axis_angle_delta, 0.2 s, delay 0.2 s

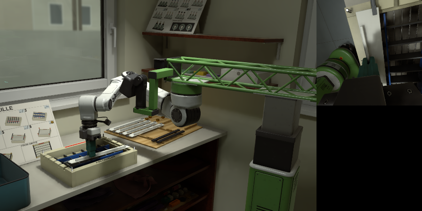R 630 303 110, -9 5 -99, 97 -20 -10, 4. Base. Camera -322 1280 678, 51 -82 -25, -84 -54 3

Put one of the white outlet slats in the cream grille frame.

position: 0.0 -0.1 -0.5; rotation: 0.88 0.48 0.01 0.7; gripper: 0.0
base: 0.0 0.0 0.0
